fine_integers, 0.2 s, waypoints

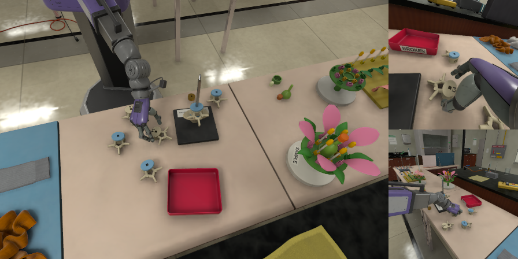R 595 366 818, 13 39 -91, 94 -33 0, 66, tips 15 7 122, 24 88 123, 6 87 123, -8 31 77, -18 32 69. Base. Camera 1023 482 1551, -51 4 -86, -1 100 6
59505,36644,81812,-23291,-16515,-4929,6594,1467,672,12219,2386,8790,12306,583,8743,12346,-838,3095,7745,-1810,3183,6923,0,0,0

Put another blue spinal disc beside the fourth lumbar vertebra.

58549,37323,85629,-24598,-14922,-5188,6593,1484,616,12221,2381,8785,12310,578,8765,12348,-844,3096,7746,-1775,3206,6968,76,-22,1
